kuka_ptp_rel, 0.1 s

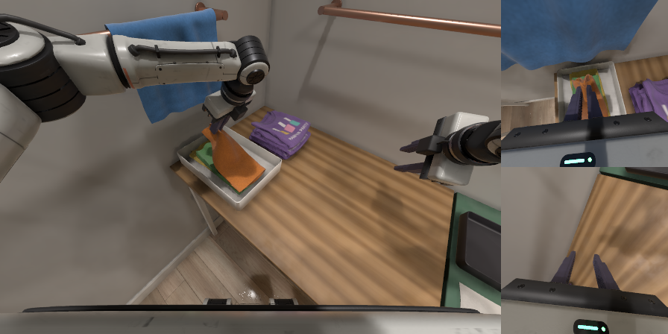R joints 90 87 -89 131 56 -77 -20, 460 -419 941, 56 -24 -79, -73 30 -61, 44. L joints 102 8 -102 75 74 -97 -67, 586 109 949, 35 42 -84, 75 -66 -2, 11. Torso joints 315. Base. Head 0 50. Camera 147 0 1279, 64 0 -77, 0 -100 0

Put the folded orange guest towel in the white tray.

R: PTP_REL {A1 -0.01, A2 0.03, A3 -0.01, A4 -0.02, A5 0.01, A6 0.05, A7 -0.03}
L: PTP_REL {A1 -0.53, A2 -0.25, A3 -0.57, A4 -0.47, A5 -0.65, A6 0.28, A7 0.17}
L: GRIP(6.0)
